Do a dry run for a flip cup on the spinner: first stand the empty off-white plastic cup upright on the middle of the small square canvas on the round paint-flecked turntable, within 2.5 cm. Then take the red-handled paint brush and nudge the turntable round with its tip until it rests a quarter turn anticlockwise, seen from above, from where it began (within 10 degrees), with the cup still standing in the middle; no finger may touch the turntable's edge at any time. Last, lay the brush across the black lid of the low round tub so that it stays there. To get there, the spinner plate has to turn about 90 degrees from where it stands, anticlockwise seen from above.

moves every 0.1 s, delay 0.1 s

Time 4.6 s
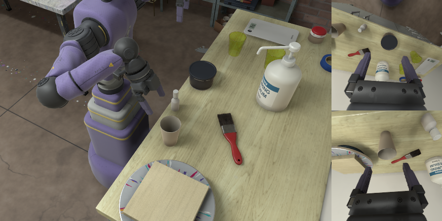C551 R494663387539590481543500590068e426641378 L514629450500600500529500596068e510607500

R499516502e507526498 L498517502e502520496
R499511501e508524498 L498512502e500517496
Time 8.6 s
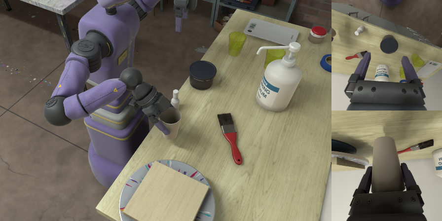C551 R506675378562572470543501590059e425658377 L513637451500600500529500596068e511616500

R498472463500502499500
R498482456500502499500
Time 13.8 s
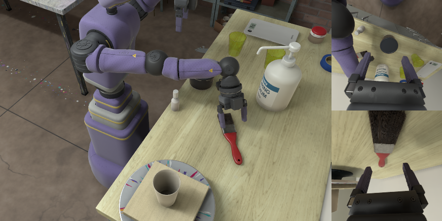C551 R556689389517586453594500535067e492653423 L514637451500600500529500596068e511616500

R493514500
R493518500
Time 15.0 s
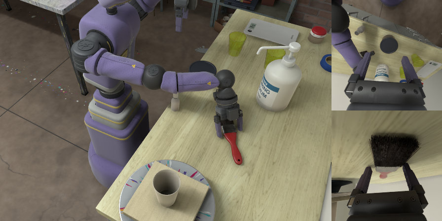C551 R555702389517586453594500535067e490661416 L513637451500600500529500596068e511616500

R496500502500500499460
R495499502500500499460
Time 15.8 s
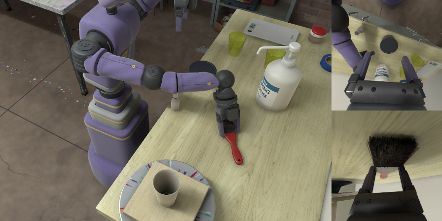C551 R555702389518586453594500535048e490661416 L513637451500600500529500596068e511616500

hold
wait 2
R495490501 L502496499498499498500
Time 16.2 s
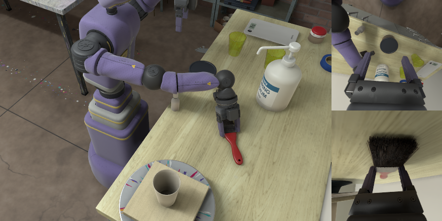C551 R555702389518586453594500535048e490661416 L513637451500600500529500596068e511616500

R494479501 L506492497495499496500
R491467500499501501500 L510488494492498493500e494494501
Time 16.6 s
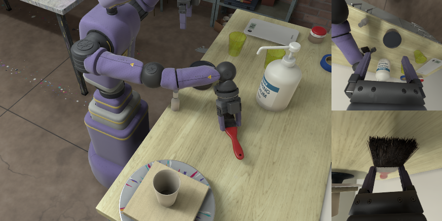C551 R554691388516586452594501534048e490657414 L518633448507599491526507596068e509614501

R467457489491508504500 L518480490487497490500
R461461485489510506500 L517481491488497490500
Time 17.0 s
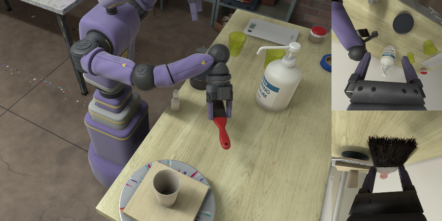C551 R540672383505579439597511522048e484651405 L526624444522594474524521595068e507612502

R457469483487512506500e480463488 L506492497495499496500e500500499
R459472481487512507500e480462494 L502496500497500498500
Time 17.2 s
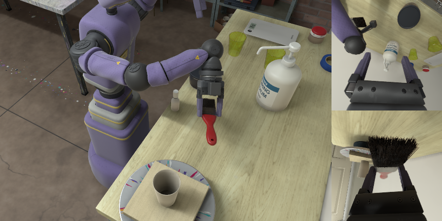C551 R530666379496572431598517512048e480646400 L528622443526592469524524594068e507612501

R462476480487513507500e484469500
R466480479487513506500e488477502 L499500501
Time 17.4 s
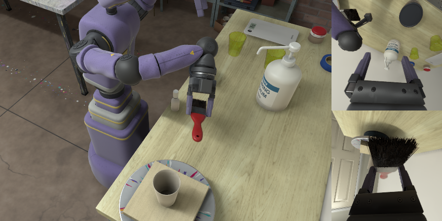C551 R522660374486564425597523501048e475637398 L528621442527591468525526593068e506611502

R470484479487512506500e492483503
R474489478487512506500e497491504
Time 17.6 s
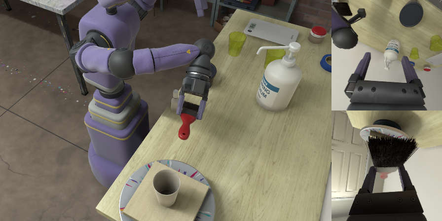C551 R516657371478558422596526492048e471631398 L529621442527591468525526593068e506611502

R478493477486512506500e502498504
R482497477486512506500e507505503
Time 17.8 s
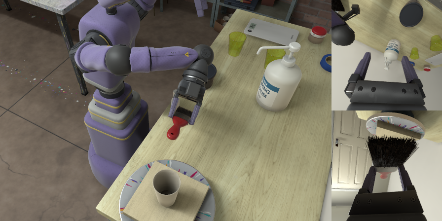C551 R510654364466547418593529478048e469629398 L528621442527591468525526593068e506611502

R485500476486512506500
R487504476486511506500
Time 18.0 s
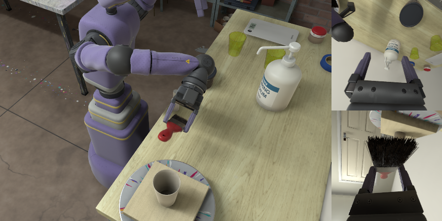C551 R506654359456536418589531466048e470629398 L528621442527591468525526593068e506611502

R488506476487511506500
R490506477488510506500
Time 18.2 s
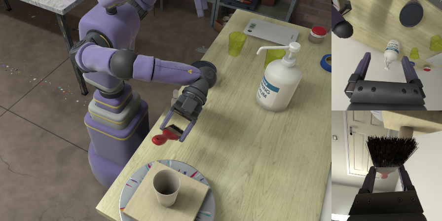C551 R504655353448526419584531456048e472632398 L529621442527591468525526593068e506611502

R491505481489509505500
R493503487491506504500
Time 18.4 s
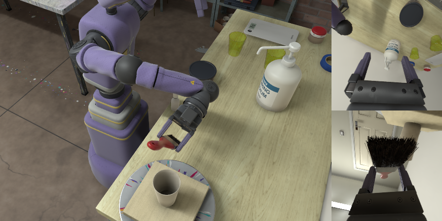C551 R502657347440517422579530446048e475637398 L529621442527591468525526594068e506611502

R495501492494504502500
R496500498497502501500
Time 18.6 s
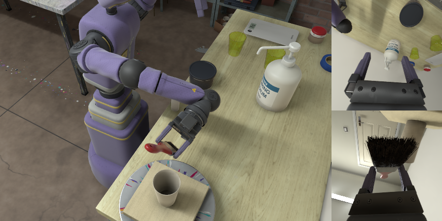C551 R501657344436511423576529441048e477641398 L528621442527591468525526594068e506611502

hold
hold
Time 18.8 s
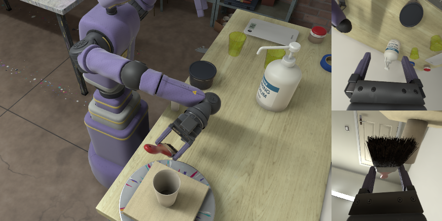C551 R500658344436509424575529440048e478643399 L528621442527591468525526594068e506611502

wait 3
R497499503
R496499503
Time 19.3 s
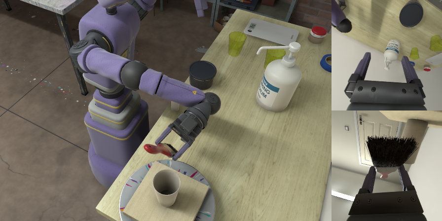C551 R500658344436509424575529440048e478643399 L528621442527591468525526594068e506611502

hold
hold
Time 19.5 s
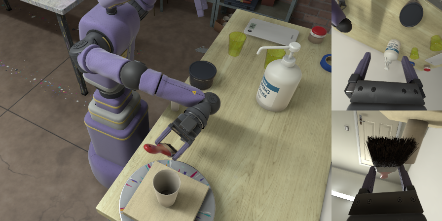C551 R500658344436509424575529440048e477643398 L528621442527591468525526594068e506611502

hold
R498506502
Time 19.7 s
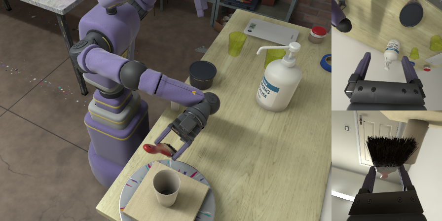C551 R500658344436509424575529440048e477643398 L528621442527591468525526594068e506611502

R499514502e504517499
R499519502
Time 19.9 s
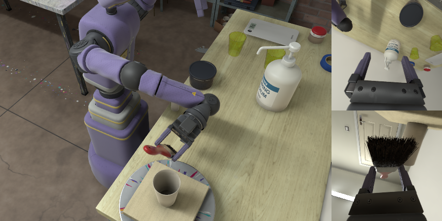C551 R500660344436509424575529440048e478643398 L528621442527591468525526594068e506611502

R498521501
R498516502
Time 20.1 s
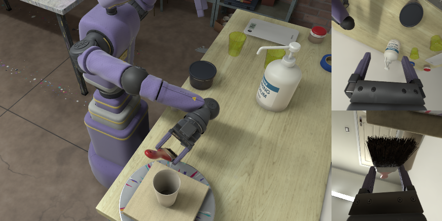C551 R501665344436509424575529440048e478647397 L529621442527591468525526594068e506611502

R498510503
R497506502
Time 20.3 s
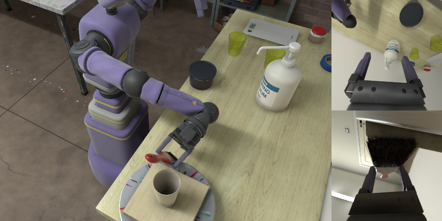C551 R501668344436509424575529440048e478650397 L528621442527591468525526594068e506611502

R496504501
R495502502500499500500
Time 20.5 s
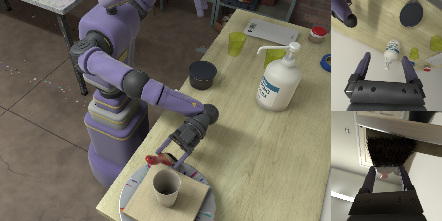C551 R500669343436509424575529440048e479651397 L528621442527591468525526594068e506611502

R493501502500497500500
R490499501500495500500
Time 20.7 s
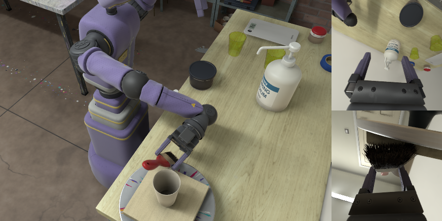C551 R500670343437509423576529441047e478650397 L529621442527591468525526594068e506611502

R486499501500493500500e484485489 Le501501497
R482499501500490500500e479483486
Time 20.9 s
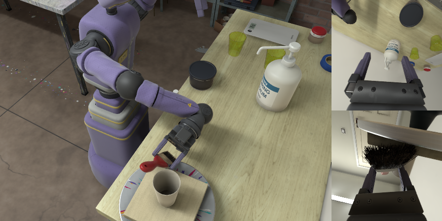C551 R498670343439509421578529444047e474648394 L529621442527591468525526594068e506611502

R479499499500488500500e474484485
R477499496500487500500e469488484
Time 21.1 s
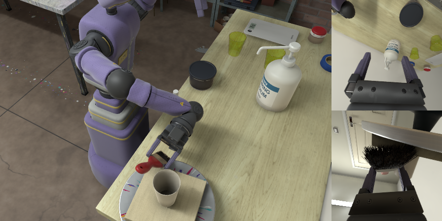C551 R495670343446509417582529450047e469643390 L528621442527591468525526594068e506611502

R476500494500486500500e464494483
R476500490500484500500e458502482
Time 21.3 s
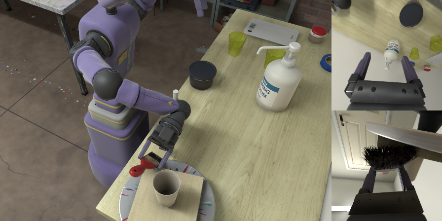C551 R489670342457509410588529461047e461640386 L528621442527591468525526593068e506611502

R477500486500483500500e451511482
R478500483499483500500e449516486
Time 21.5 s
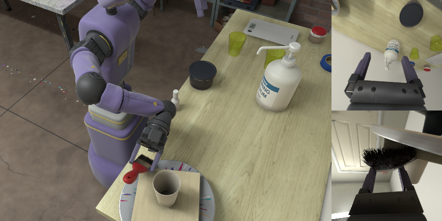C551 R485671340466510406591529470047e450640382 L528621442527591468525526593068e506611502

R480499481499483500500e448521491
R483499480500483501500e449528496
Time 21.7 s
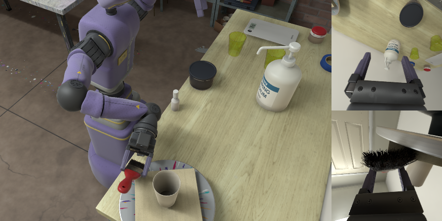C551 R479671334483510402595528486046e438643379 L528621442527591468525526593068e506612502

R486499479499484500490e454531501
R489500479499485500490
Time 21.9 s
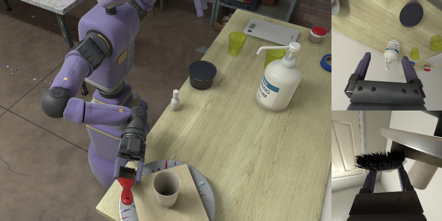C551 R476671329496510401596529499045e426649378 L528621442527591468525526593068e506611502

R492499480499487500490
R494499483499490500500
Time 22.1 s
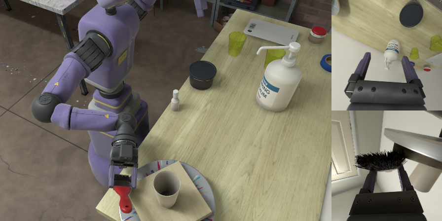C551 R474671324507509401595529509045e417656379 L528621442527591468525526593068e506612502

R496499486500492500500
R497499490500494500500
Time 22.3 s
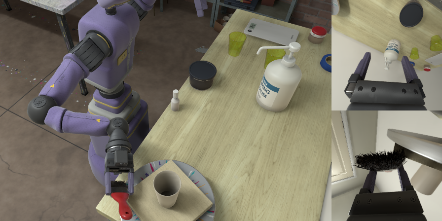C551 R473671321514509401594529516045e412661381 L528621442527591468525526593068e506612502

R498499495500496500500e499499499
R499499498e502495498
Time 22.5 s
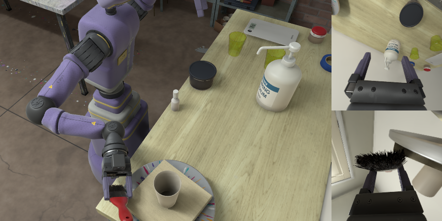C551 R472671318518509402594529520045e410662382 L528621442527591468525526594068e506612502

Re503495498
R499494501
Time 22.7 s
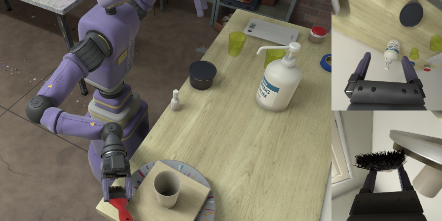C551 R472672318519509402594529521045e410662382 L528621442527591468525526594068e506611502

R499488501
R499483502
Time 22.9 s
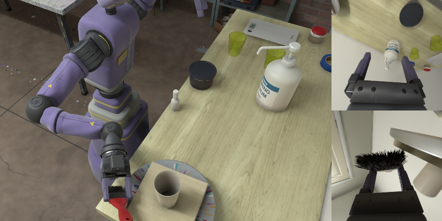C551 R472670318519509402593529521045e410661382 L528621442527591468525526594068e506611502

R499481502
R499484501499500500500
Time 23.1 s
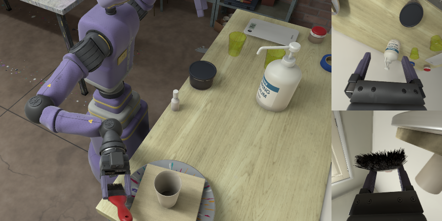C551 R472666318519509402594529521045e409661382 L528621442527591468525526594068e506611502

R500488501
hold
